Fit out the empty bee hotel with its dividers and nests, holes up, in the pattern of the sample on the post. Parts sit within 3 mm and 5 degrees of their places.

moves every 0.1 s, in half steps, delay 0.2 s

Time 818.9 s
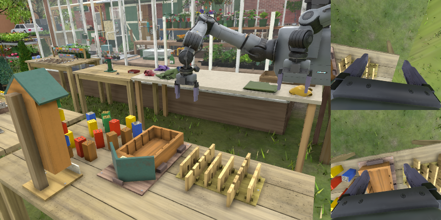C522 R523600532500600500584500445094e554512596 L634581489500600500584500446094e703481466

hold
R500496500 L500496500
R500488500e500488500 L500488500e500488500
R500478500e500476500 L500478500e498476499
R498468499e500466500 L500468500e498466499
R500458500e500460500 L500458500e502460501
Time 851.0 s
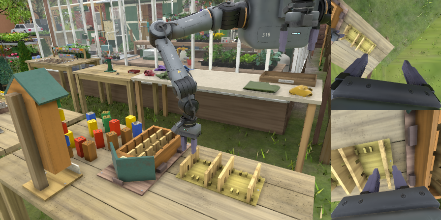C522 R519638468501600500416500554037e493517515 L620534470500600500600500495094e691434483

R508556512
R501548501
R500528500
hold
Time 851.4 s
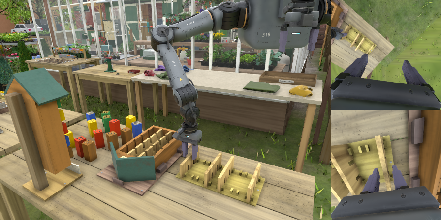C522 R520648469500600500416500554037e495521512 L620534470500600500600500495094e691434483

hold
hold
R500500500500500500464
hold
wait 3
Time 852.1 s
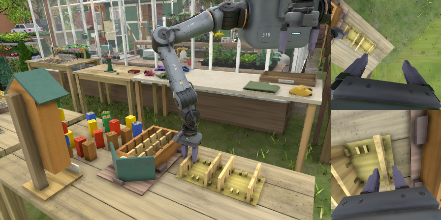C522 R520650469500600500416500554037e496523511 L620534470500600500600500495094e691434483

hold
hold
hold
R500496500
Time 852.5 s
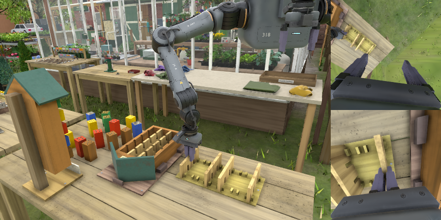C522 R520650469500600500416500554010e496523511 L620534470500600500600500495094e692434483

R500474500
R499450499500502500500
R497440500500508500500
R497438500500514500500
R489444503500524500500
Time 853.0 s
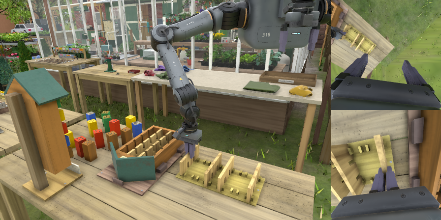C522 R520645469500600500416500555010e494520514 L620534470500600500600500495094e692434483

R477452502501534499500
R469460505501536499500
R462466506500536500500
R456474509500536500500
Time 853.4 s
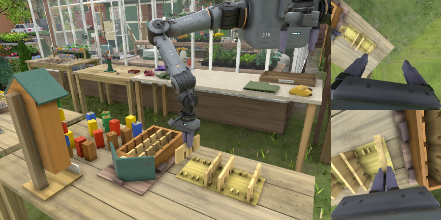C522 R517632470500600500428500569010e491515520 L620534470500600500600500495094e692434483

R453478509500538500500
R452482510500536500500
R450484509500536500500
R447488509501536501500
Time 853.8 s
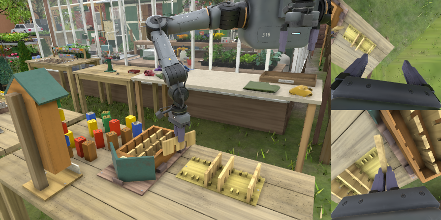C522 R508626472500600500450500587010e489511527 L620534470500600500600500495094e692434483

R447490509501536501500
R449492510500538500500
R449494510500538500500
R449496510500536500500
